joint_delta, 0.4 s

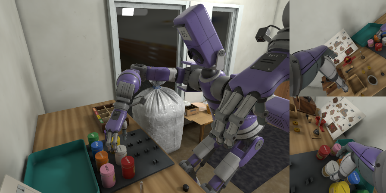R joints 132 21 -96 87 82 -53 27, 597 55 107, 0 0 -100, 72 70 0, 65, tips 15 7 125, 23 87 126, 6 87 126, -10 40 66. L joints 125 73 -31 93 80 -115 13, 436 442 359, 0 0 -100, -100 0 0, 96, tips 15 12 123, 21 -106 124, 4 -106 125, -13 -107 122. Torso joints 309. Base. Camera 700 628 528, -34 -87 -36, -93 37 -3

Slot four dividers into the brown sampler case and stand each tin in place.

R475501491503470519512497t500502500i500498500m500497500r500500501 B500500500
